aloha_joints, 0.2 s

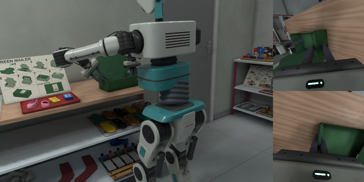R joints 91 23 -105 82 -87 77 -121, 511 -108 869, 0 -1 -100, 1 100 -1, 9. L joints 73 51 -80 88 114 -62 25, 513 141 921, 4 -65 -76, 3 76 -65, 38. Torso joints 373. Base. Camera -816 770 1253, 80 -54 -28, -57 -82 -6
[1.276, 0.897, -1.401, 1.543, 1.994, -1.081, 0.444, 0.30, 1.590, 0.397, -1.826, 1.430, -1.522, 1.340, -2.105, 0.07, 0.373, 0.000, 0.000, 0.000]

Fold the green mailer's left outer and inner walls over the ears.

[1.364, 0.837, -1.482, 1.570, 1.851, -1.123, 0.606, 0.34, 1.589, 0.382, -1.832, 1.418, -1.524, 1.347, -2.105, 0.05, 0.373, 0.000, 0.000, 0.001]
